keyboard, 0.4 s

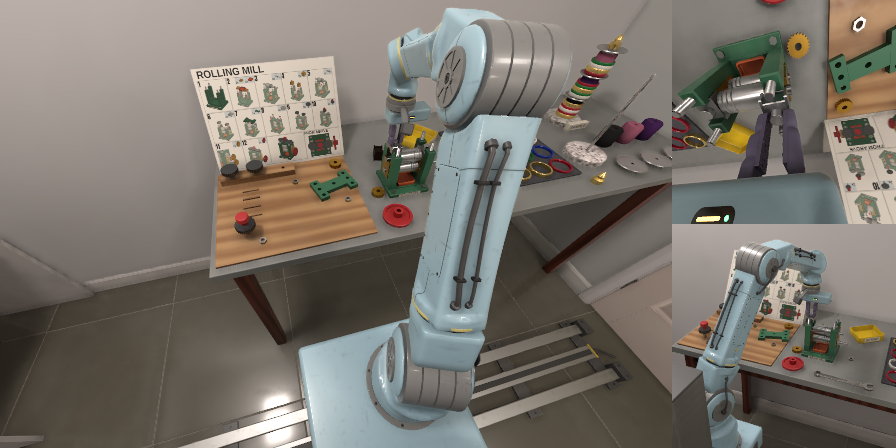R 153 391 608, 0 100 1, -97 0 -25, 15. Base. Camera 557, 0 78 63, 100 0 0

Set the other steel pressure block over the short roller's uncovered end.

> f17 x15
